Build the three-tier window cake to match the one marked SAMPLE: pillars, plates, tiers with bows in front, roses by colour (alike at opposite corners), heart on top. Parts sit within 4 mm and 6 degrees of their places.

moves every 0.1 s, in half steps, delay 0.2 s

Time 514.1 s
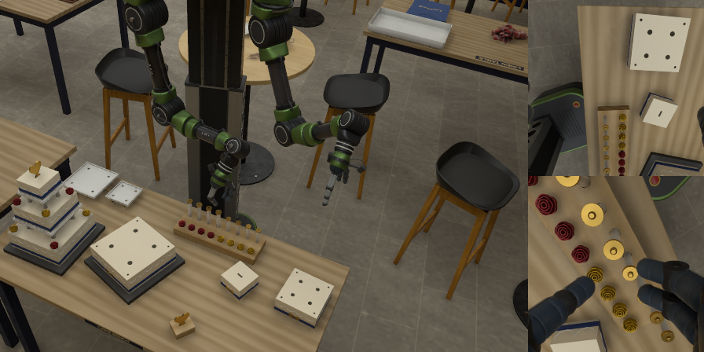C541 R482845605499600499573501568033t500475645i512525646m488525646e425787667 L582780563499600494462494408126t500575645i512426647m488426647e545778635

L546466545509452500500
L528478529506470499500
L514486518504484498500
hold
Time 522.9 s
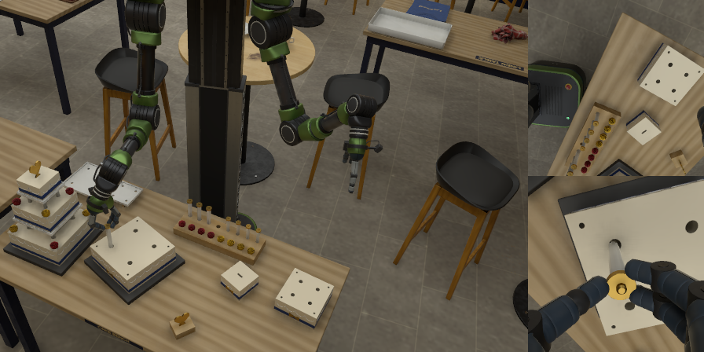C541 R383838558504600504575495565013t500486643i512516646m488517646e404785653 L591774571500600500495500400126t500575645i512426647m488426647e549777635

hold
hold
R499496503
hold
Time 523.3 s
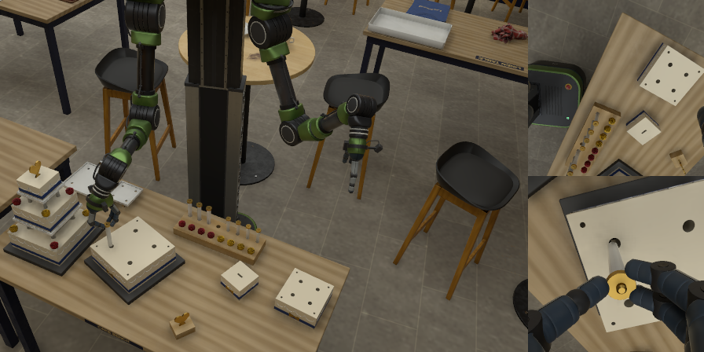C541 R383836558504600503575495565013t500486643i512516646m488517646e405785653 L591774572500600500495500400126t500575645i512426647m488426647e549777635

hold
R498502501507500501500
R499506498514500502500
R499510498514500502500
R500512500
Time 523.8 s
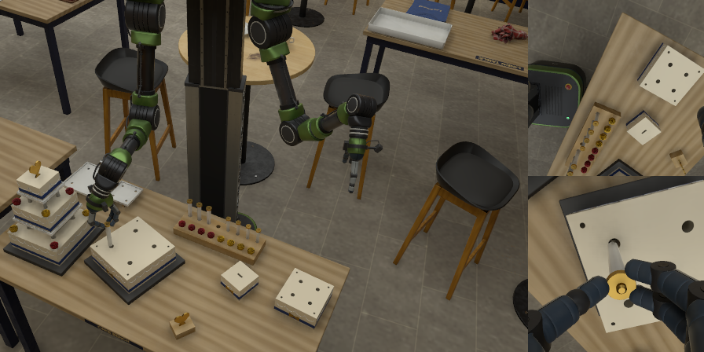C541 R383836558504600506576493565013t500486643i512516646m488517646e404785651 L591774572500600500495500400126t500575645i512426647m488426647e549777635

R499514503
R499514503
R497514503
R497512503
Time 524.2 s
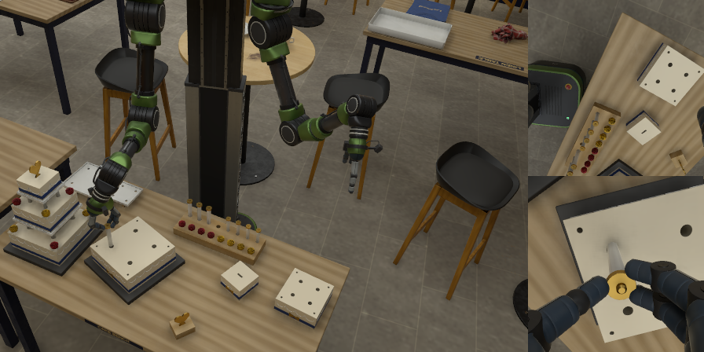C541 R383839557503599510576491565013t500486643i512516646m488517646e404784649 L591774571500600500495500400126t500575645i512426647m488426647e549777635

R497514503
hold
R497512503m500479491
hold
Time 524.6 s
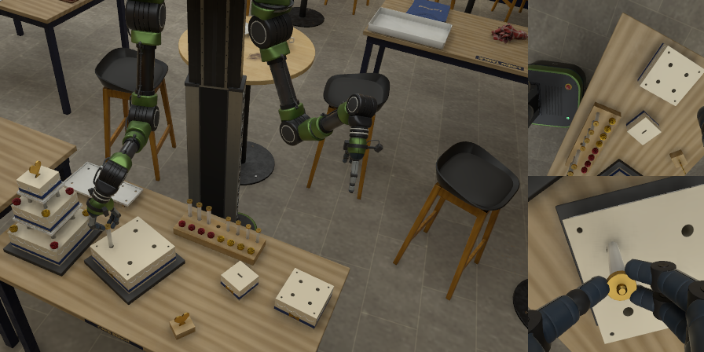C541 R383839557503599510576491565013t500486643i512516646m488517646e404784649 L591774572500600500495500400126t500575645i512426647m488426647e549777635

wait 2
R498504505
R498496505
R498488505
R497482503
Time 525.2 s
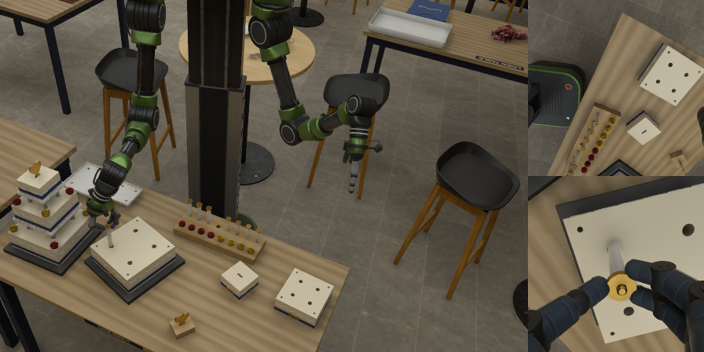C541 R383839557503599510576491565013t500486643i512516646m488517646e404784649 L591774572500600500495500400126t500575645i512426647m488426647e549777635

R499482503
hold
hold
R499496503
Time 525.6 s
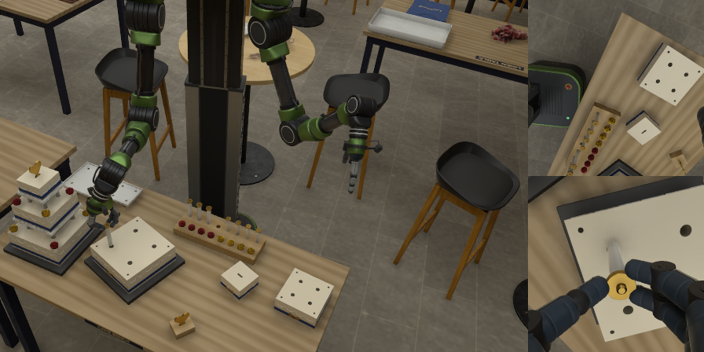C541 R383837557503599510576491565013t500486643i512515646m488517646e404784649 L591774571500600500495500400126t500575645i512426647m488426647e549777635

hold
hold
R498502501495500498500
R498506501491500495500
R499510503491500495500
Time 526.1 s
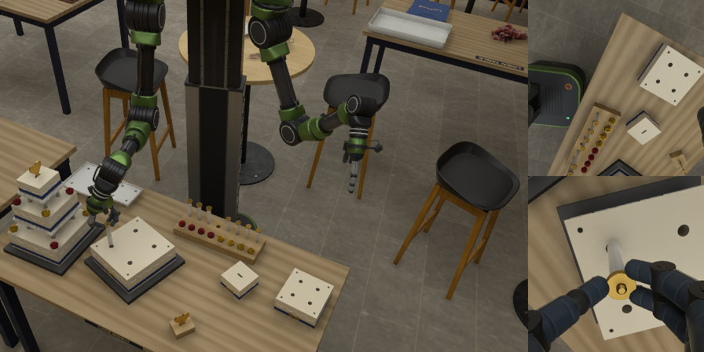C541 R383836557503599510576491565013t500486643i512515646m488517646e404784649 L591774572500600500495500400126t500575645i512426647m488426647e549777635

R499512503
R499514503
R498516501
R498516501
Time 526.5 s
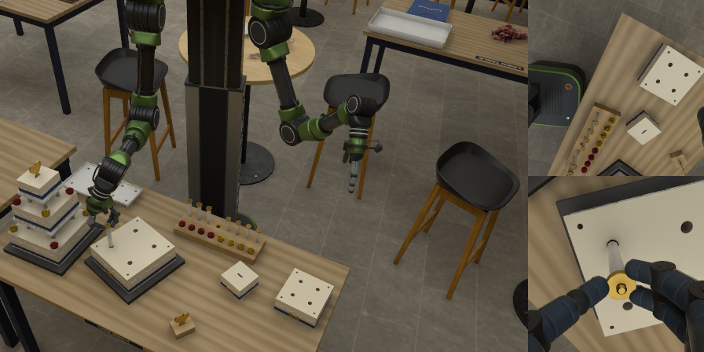C541 R383838557505600506575492565013t500486643i512515646m488517646e404785651 L591774572500600500495500400126t500575645i512426647m488426647e549777635

R498514501
hold
hold
hold
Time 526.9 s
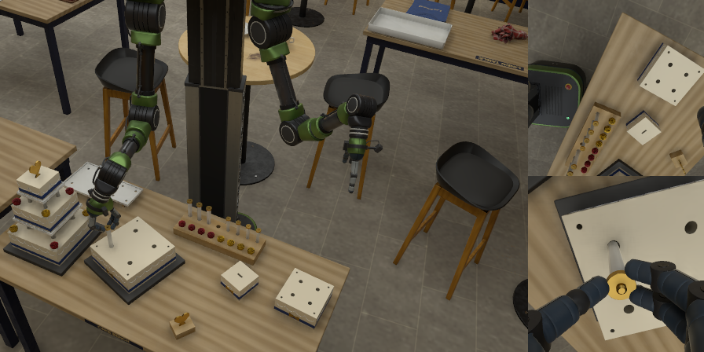C541 R383840557505600506575492565013t500486643i512515646m488517646e404785651 L591774572500600500495500400126t500575645i512426647m488426647e549777635

R499500503
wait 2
R499508503
R499520503
R499538503
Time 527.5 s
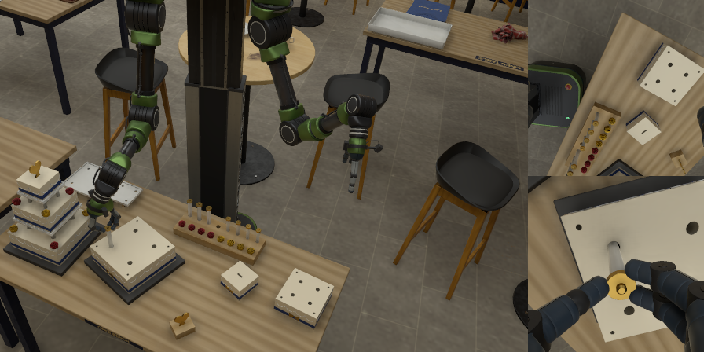C541 R383841557505600506575492565013t500486643i512515646m488517646e404785651 L591774572500600500495500400126t500575645i512426647m488426647e549777635

R498550501t500518492m500479490
R498556501
R498552501
R499542503
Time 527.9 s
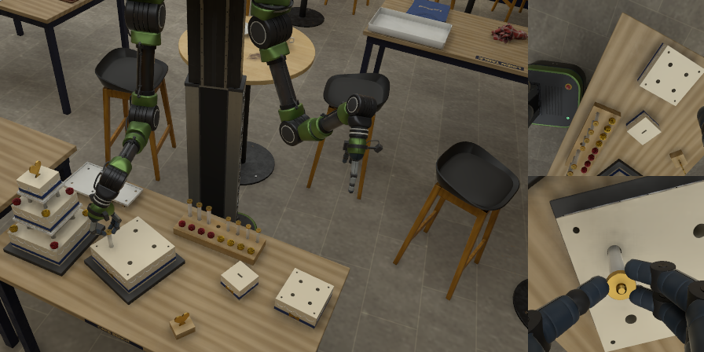C541 R383848557505600507575492565013t500486643i512515646m488517646e404785651 L591774572500600500495500400126t500575645i512426647m488426647e549777635

R499530503
R499518503
hold
hold
